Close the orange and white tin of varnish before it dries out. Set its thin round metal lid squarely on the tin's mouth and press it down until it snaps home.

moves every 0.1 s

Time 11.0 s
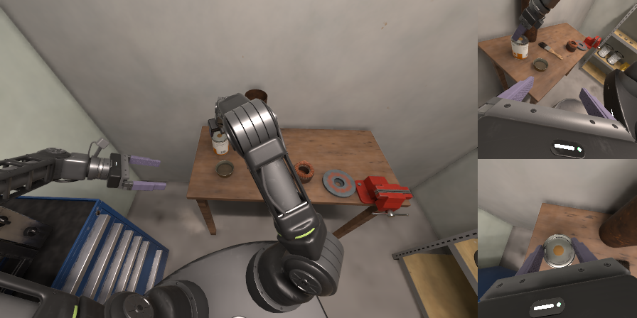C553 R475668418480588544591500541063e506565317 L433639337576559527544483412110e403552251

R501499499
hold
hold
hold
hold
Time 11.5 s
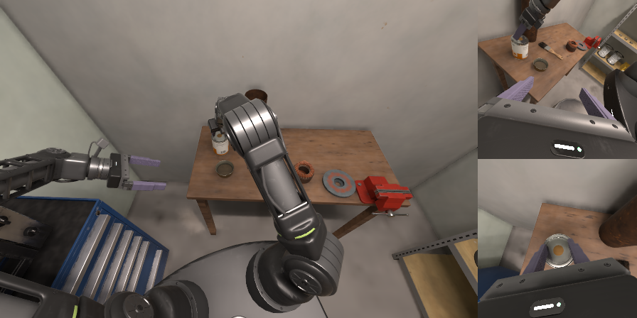C553 R475667418480588544591500541050e506565317 L433639337576559527544483412110e403552251

R501503499
R501510499
R501513499
R501513499
R501516499
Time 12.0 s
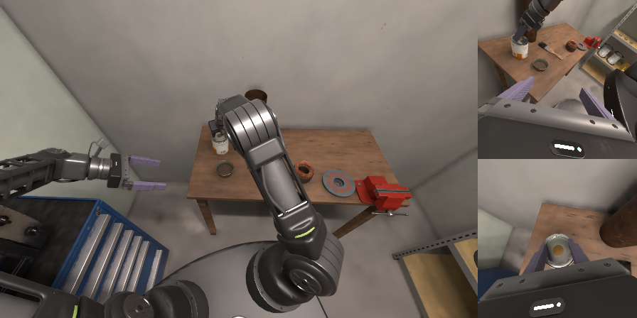C553 R474669419480587545591500541050e506565319 L433639338576559527544483412110e403552252

R501518499
R501520499
R501521499
R501522499
R501523499
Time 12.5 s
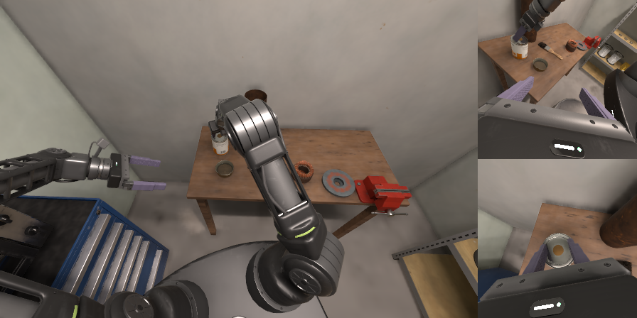C553 R474669419480586546591500541050e506566320 L433639338576559527544483412110e402552253

hold
hold
R501493501
R501482499498500499540
R502468497500500500540
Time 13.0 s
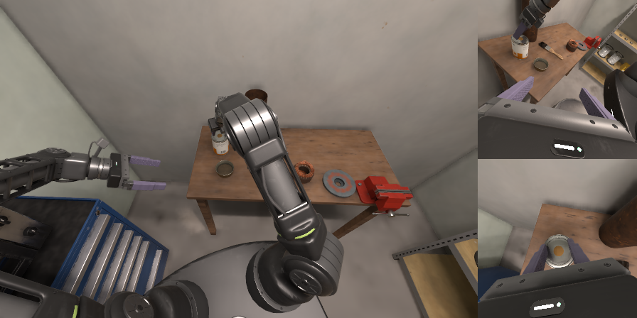C553 R475666418480587544591500541050e506564316 L433639337576559526544483412110e403552251

R505462488500500500540
R510465477500500500540
R515476467500500500540
R515485469500500500540e508478473
R512490474500500500539
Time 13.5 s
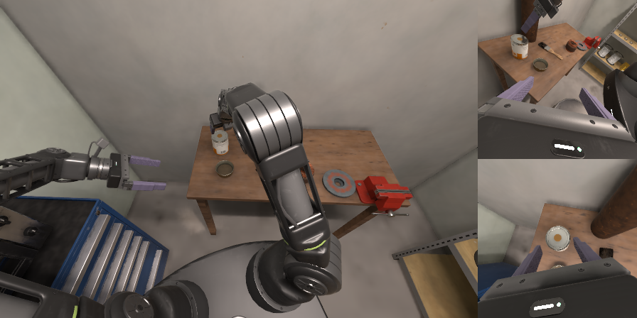C553 R480651406480587545591500541080e511551303 L433639337576559527544483412110e403552252

R508493481
R507495486
R504498492
hold
hold
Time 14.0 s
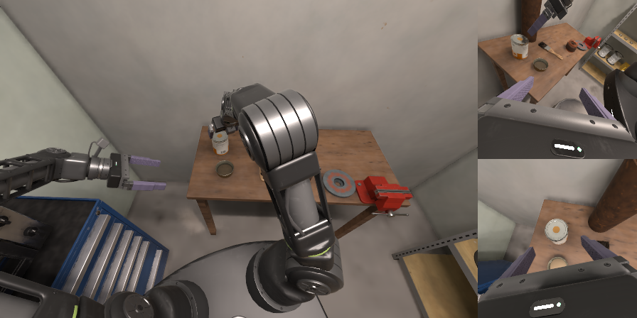C553 R482649400480587545591500541110e514547298 L433639337576559527544483412110e403552252

R501499500
hold
hold
hold
hold
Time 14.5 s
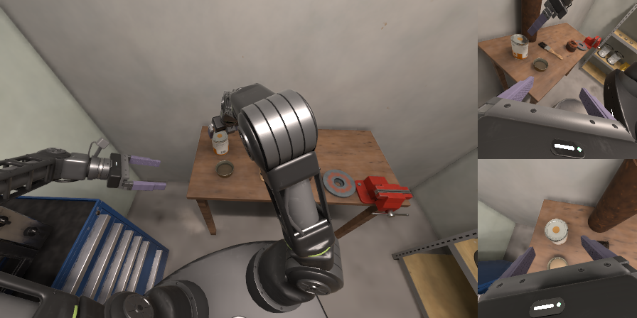C553 R483649400480587545591500541110e514547298 L433639337576559527544483412110e403552252

hold
hold
hold
hold
hold
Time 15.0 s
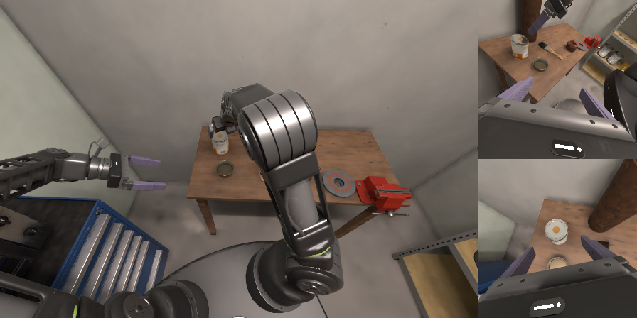C553 R483649400480587545591500541110e514547298 L433639337576559527544483412110e403552252

hold
hold
hold
hold
hold
